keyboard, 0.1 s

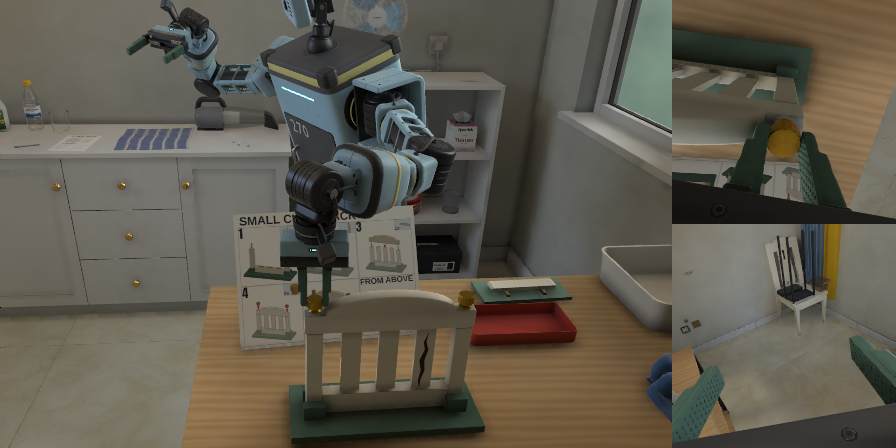R -495 272 1587, -40 29 -87, -92 -9 39, 110. L -23 544 834, 1 100 1, -100 1 -1, 26. Base. Camera 812, 1 43 90, 100 -3 0

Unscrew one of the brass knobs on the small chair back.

L> q12 x10
